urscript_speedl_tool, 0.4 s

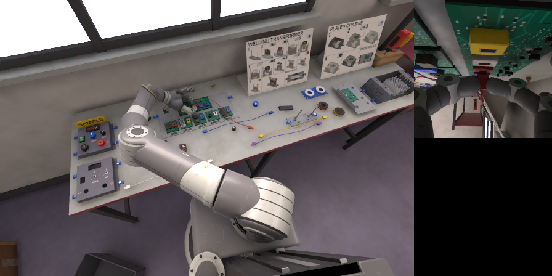R -75 814 685, 72 63 27, -34 -1 94, 7, tips 0 -16 159, 30 95 176, 0 14 161, -30 95 177. Base. Camera 852, 0 87 50, 100 0 0

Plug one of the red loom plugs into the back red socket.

speedl(in_tool([-0.003, -0.001, -0.009, 0.00, 0.00, 0.00]), a=5)
rq_move(255)
set_thumb([0.000, 0.000, 0.000])
set_index([0.000, 0.000, 0.000])
set_middle([0.000, 0.000, 0.000])
set_ring([0.000, 0.000, 0.000])
set_base([0.000, 0.000, 0.000])
